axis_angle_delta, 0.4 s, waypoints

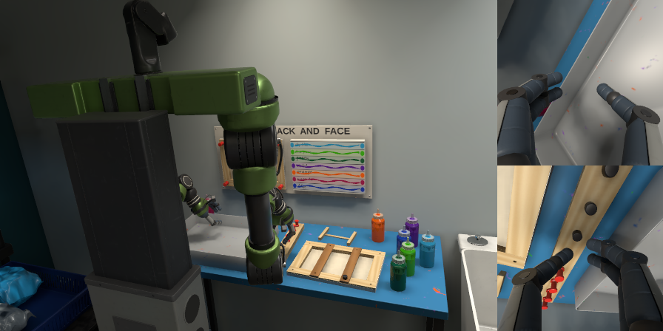R 514 -111 69, 12 17 -98, -50 86 9, 18, tips 0 -18 145, 12 17 147, -12 17 147. L 641 222 87, 72 -26 -64, -68 -44 -59, 46, tips 0 32 145, 12 -31 147, -12 -31 147. Base. Camera -713 -571 805, 87 40 -30, 39 -92 -10

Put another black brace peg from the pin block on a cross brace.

right position: -0.1 -0.2 -2.5; gripper: 1.7; thumb: 0.0 0.2 0.0; index: 0.0 -0.2 0.0; middle: 0.0 -0.2 0.0
left position: 0.0 0.0 0.0; gripper: 4.6; thumb: 0.0 0.0 0.0; index: 0.0 0.0 -0.1; middle: 0.0 0.0 -0.1
base: 0.0 0.0 0.0
